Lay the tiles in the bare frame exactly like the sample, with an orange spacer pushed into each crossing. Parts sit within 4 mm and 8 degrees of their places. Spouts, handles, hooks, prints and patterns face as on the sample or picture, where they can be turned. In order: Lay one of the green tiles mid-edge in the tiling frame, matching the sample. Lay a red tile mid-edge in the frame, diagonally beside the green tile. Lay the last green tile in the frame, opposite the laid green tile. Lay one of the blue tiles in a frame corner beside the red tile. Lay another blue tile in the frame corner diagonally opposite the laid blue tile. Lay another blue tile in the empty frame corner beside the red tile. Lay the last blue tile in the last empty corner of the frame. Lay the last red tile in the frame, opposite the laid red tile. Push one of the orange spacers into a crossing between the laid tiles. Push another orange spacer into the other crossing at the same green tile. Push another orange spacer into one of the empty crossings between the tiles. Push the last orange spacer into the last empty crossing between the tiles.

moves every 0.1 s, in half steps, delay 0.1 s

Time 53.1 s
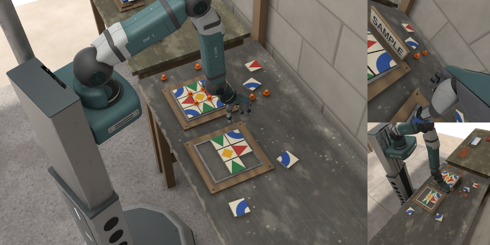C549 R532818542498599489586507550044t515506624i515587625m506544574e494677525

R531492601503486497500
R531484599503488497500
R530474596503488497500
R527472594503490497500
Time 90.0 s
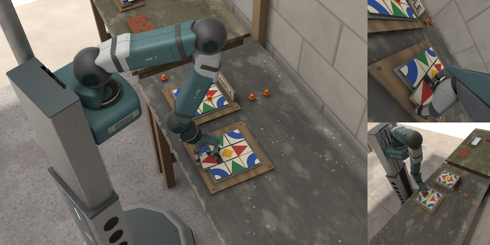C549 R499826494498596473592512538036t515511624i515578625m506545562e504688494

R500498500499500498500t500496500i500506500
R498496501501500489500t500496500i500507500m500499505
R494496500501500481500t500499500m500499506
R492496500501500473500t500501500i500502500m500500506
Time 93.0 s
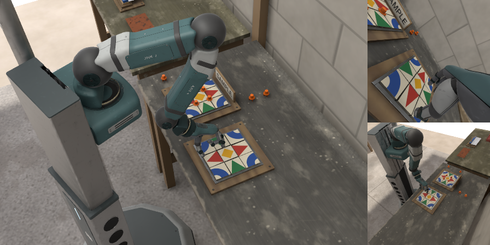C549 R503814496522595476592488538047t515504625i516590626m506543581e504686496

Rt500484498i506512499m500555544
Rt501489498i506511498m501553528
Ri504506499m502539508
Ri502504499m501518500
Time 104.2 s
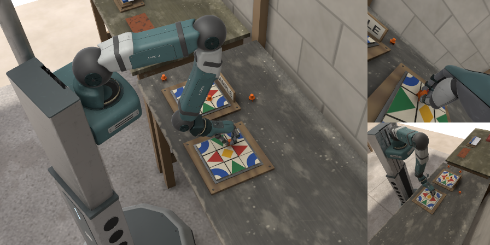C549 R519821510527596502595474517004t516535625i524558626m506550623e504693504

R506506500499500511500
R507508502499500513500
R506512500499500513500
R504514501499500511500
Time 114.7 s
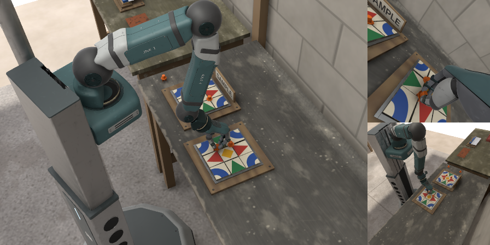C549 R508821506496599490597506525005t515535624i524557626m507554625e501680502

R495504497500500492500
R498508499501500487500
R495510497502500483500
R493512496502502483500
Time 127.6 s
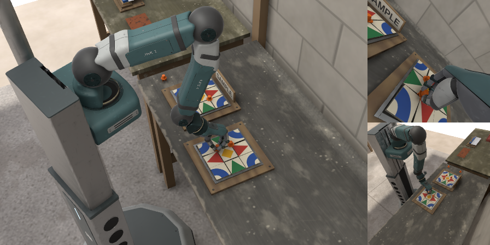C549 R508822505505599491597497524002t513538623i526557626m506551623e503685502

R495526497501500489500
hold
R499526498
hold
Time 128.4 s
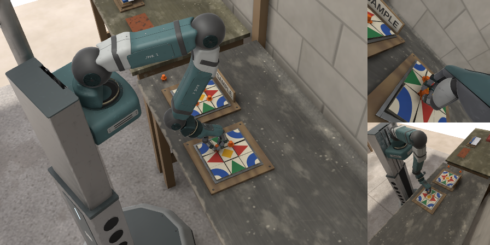C549 R507822505512599492597490524002t513539623i526559626m506552623e504689502

R491478484497504521500m500499500
R494490485497504521500
R497496488498504517500
hold
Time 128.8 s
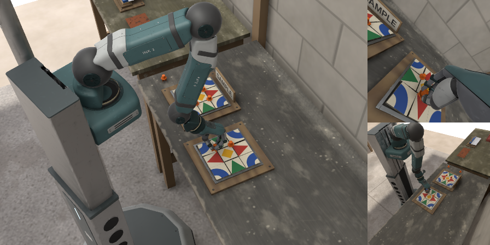C549 R505817502499600490598503521002t513538623i526558626m506551623e501678499

R499498498
hold
hold
R502502499505506495500
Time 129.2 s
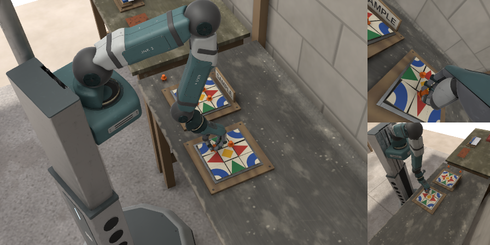C549 R505817501495599490598507520002t513538623i526558626m506551623e500676498

R502506499508512485500
R501508498514518476500
R501512498519522470500
R501512498520522468500
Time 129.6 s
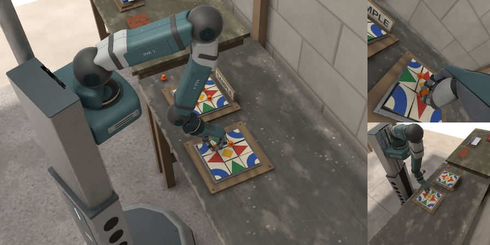C549 R506818501505600496599496512002t513538623i526558626m506551623e503682498

R499512498520520468500
R499510498518516474500
R499508498512510482500
R500508500506506490500
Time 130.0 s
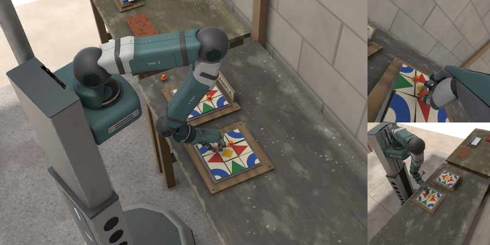C549 R507820501527596509596474495002t513538623i526558626m506551623e506699496

R502508499
R500508500
R500506500500500500500
hold
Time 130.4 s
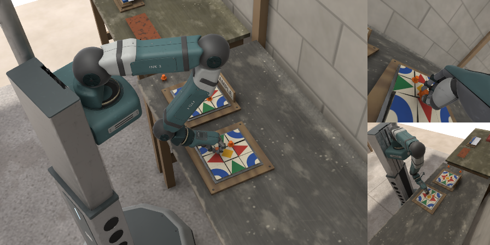C549 R507822501531594511595470492002t513538623i526558626m506551623e506704496

R499502502
R499502504500498500500
R499502504t502508498i497492498m501500500
hold
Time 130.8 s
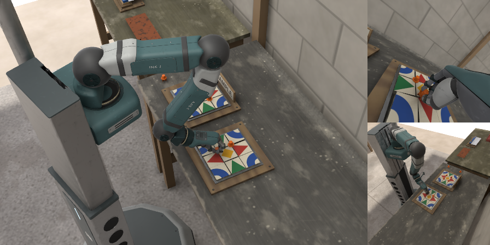C549 R507822502531594511595469493001t513538623i526558626m506551623e506704497

R499502502
R499502504498498501500
R497502505
hold
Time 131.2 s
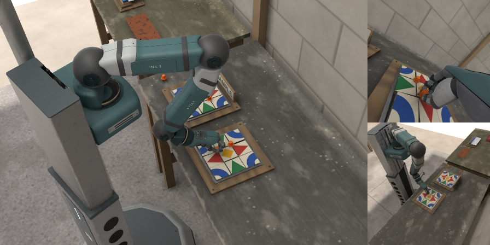C549 R507822502531594511595469494002t513539623i525559627m507552624e506704497

R499502504
R499502504500498500500
R499502504t501506498m499499500
R499502502
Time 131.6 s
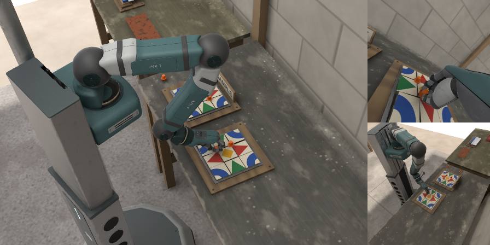C549 R506822503531594511595469495002t513539623i525559627m507552624e506704498

R499502502t500505498i498492497
R497502503t501503499m500501501
R499500502500498500500t501504498m501501500
Ri498494498
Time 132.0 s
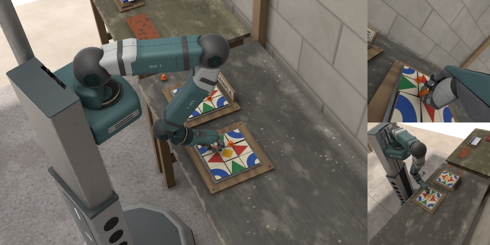C549 R506822503531594511595469495002t512538623i525558627m506552624e506704499

R500494500500500500500
R499490498
R499490498
R502494499
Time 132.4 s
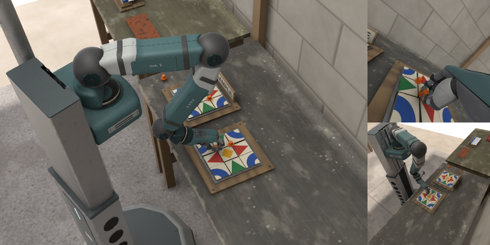C549 R506821503531594511595469496002t513538623i525559627m506552623e506703498

hold
hold
hold
R500484500499498502500
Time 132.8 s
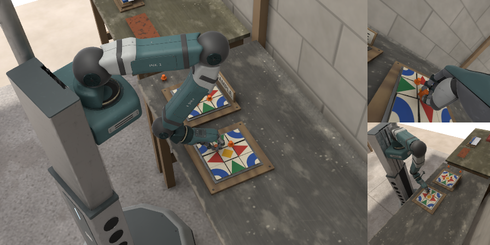C549 R506820503531594511595469496002t513538623i525559627m506552623e506702498

R500472500496498507500
R499480498490492515500
R501494496483488523500
R501498496480484526500
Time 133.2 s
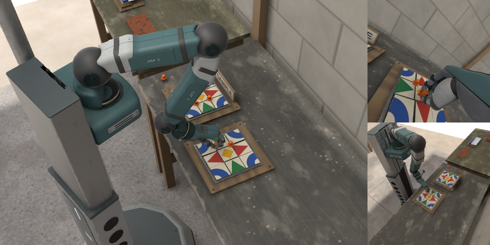C549 R506816503520598505598480503002t513538623i525559627m506552623e505691498

R501500496481484528500t501506499
R499502496482484527500t502507498i498493498m500500501
R501502496484484525500t502508498m500499500
R501500498489486520500i498492498
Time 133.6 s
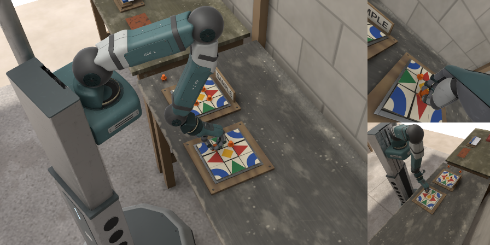C549 R505817501501600493599500517002t513539623i525559627m506552624e502679498

R500500500493490514500t501506498i498493498m499500500
R500500500496496507500t501504499
Rm500501500
hold
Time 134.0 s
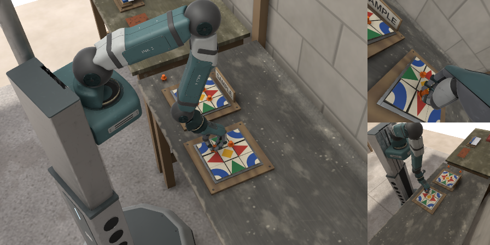C549 R505817501495599490598507521002t512538623i525559627m505552624e500676498

R500500500500500500500
R501500502
R506506507500498500500
R512512513500496500500
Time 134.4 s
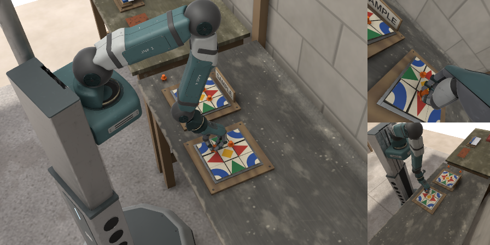C549 R505817502495599490597507521002t512538623i525559627m506552624e501677499

R515514519500494500500
R513514519500494500500
R507514512
R503510503
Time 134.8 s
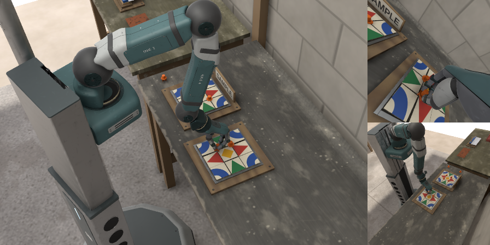C549 R508821505495599489597508525002t512538623i525559627m506552624e501679502

R504508501
R503506503
R499504504t502506498
R495506503t502508498
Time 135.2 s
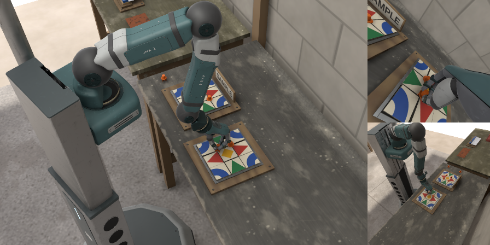C549 R508821505495599490597507525002t512538623i525558627m506552623e501680502

R493506498t502508497m500500501
R494502493i498493498
R498504494m500499500
R505504497
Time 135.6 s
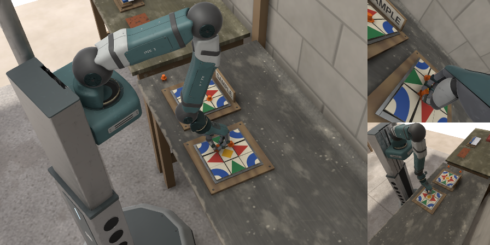C549 R508822505495599490597507525001t513539622i525559627m506552624e502681502

R504504499499500498500
R501504502501500496500
R498506501502500491500
R497508497501500487500
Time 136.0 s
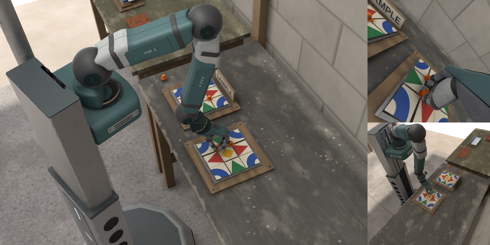C549 R508822505498600490597504525001t513539622i525559627m506552624e502683502

R495510497502502483500
R495512497504502482500
R497514497502500485500
R498514499501500489500
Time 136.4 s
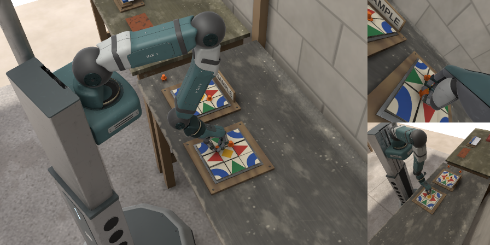C549 R507824505508599492597494524001t513539622i525559627m506552624e504688502

R499510498500500494500
hold
hold
hold
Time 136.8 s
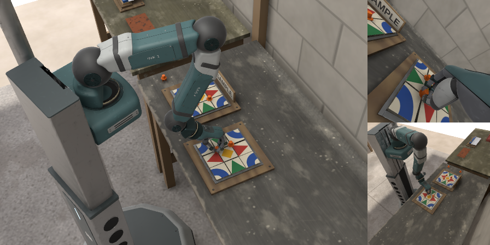C549 R507824505513599492597489524001t513539622i525559627m506551624e505692502

R503512497t500505498m500501500
Rt501503500m500502501
R503514497t503501500m500501500
Rt502501500i499495498
Rt501501500i500499500
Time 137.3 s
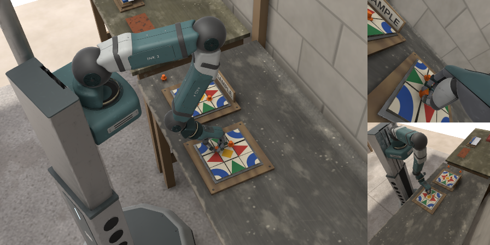C549 R507824505513599493597489524002t513537623i525558627m506551623e505693502

R501510498t500500499i500502500
Rt500498499i500504500m500504500
R502506499t500496500i500506500m500506500
R501486502t501489501i500512499m500515501
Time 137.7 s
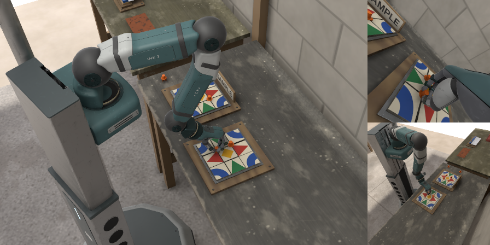C549 R507825505513599493597489524004t513536622i525559626m506552623e505693502

R501466510498496501500t502486502i499513499m501516502
R495468545498484501500t502493502i499506500m501510502
R490482579498472501500t501500501i499499500m501502501
R489492600499466502500t501503500
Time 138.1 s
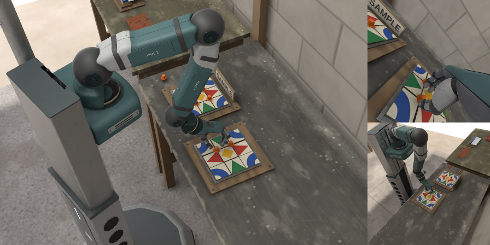C549 R506819511513599493594490532030t514524624i524570626m506569625e502686511

R487498607499464502500i500497500
R485498607499466502500
R486496609499466502500
R486496609499468502500
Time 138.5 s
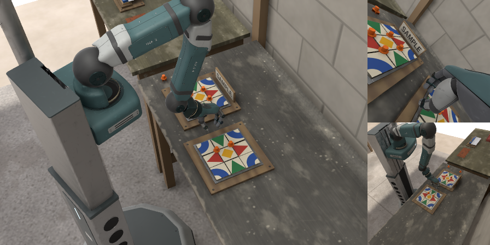C549 R504819534513599494583492555025t515527624i524567626m507567625e494682529

R486498609499470502500
R485498607498470501500
R483496608498472501500
R484496610499474502500
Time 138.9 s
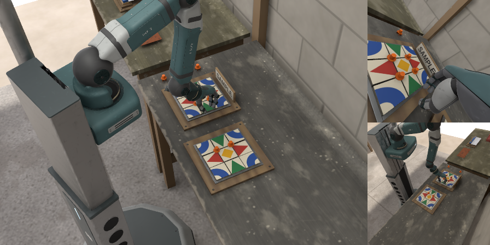C549 R502818554513599495570494571025t515527624i524567626m507567625e486680540

R486496609499476502500
R485496607498478501500
R483496608498478501500
R483498608498480501500
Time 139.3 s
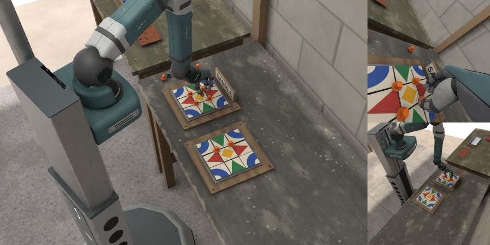C549 R499817580513599496554497584025t515527624i524567626m507567625e474678552

R483498608498480501500
R485496606498482501500
R485496606498484501500
R485496606498484501500
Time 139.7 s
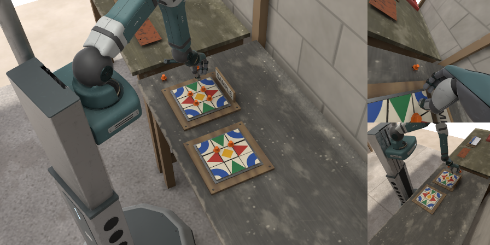C549 R496817603513599495542499591025t515527624i524567626m507567625e466680559

R485498597500486500500
R489510567500490500500
R493518537
R496514516
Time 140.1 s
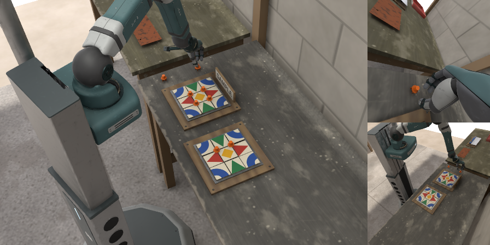C549 R494817619513599495534500594025t515527624i524567626m507567625e463684563

hold
hold
hold
R497516511500498500500
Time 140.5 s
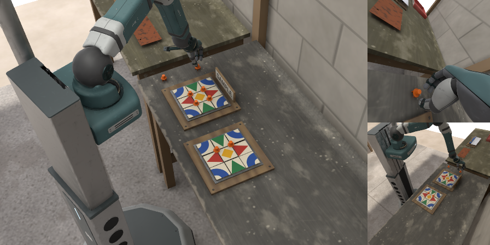C549 R493819621513599495533500594025t515527624i524567626m507567625e462686564

R495532520i500499500
R498534515500498500500t501503499i500497499m500498499
R501526504t500503500i500496500m500495500
R500514500
